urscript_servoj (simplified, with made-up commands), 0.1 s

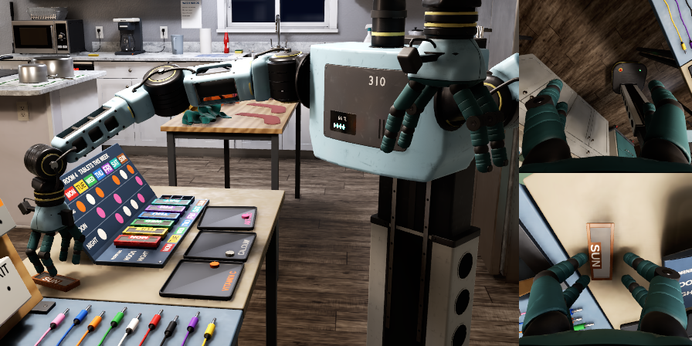R joints 83 56 -111 56 -77 66 -21, 521 -479 47, -2 1 -100, -94 -34 1, 47, tips 19 -32 131, 19 32 131, -19 32 131, -19 -32 131. L joints 3 125 20 116 -49 93 -58, 359 311 400, 0 0 -100, 0 -100 0, 112, tips 19 66 131, 19 -66 131, -19 -66 131, -19 66 131. Torso joints 733. Base. Camera 1019 708 572, -65 -72 -26, -74 67 -1
right: servoj([1.4446, 0.9735, -1.9329, 0.9846, -1.3514, 1.1601, -0.3722])
right: rq_move(147)
right: set_thumb([0.019, -0.032, 0.131])
right: set_index([0.019, 0.032, 0.131])
right: set_middle([-0.019, 0.032, 0.131])
right: set_ring([-0.019, -0.032, 0.131])
left: servoj([0.0512, 2.1775, 0.3545, 2.0196, -0.8531, 1.6221, -1.0054])
left: rq_move(0)
left: set_thumb([0.019, 0.066, 0.131])
left: set_index([0.019, -0.066, 0.131])
left: set_middle([-0.019, -0.066, 0.131])
left: set_ring([-0.019, 0.066, 0.131])
set_torso([0.733])
set_base([0.000, 0.000, 0.0000])

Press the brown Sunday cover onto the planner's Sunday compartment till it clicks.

right: servoj([1.4229, 0.9309, -1.9218, 0.9038, -1.3353, 1.1546, -0.4066])
right: rq_move(148)
right: set_thumb([0.019, -0.031, 0.131])
right: set_index([0.019, 0.032, 0.132])
right: set_middle([-0.019, 0.031, 0.131])
left: servoj([0.0545, 2.1759, 0.3536, 2.0216, -0.8523, 1.6239, -1.0042])
set_base([0.000, 0.000, 0.0002])
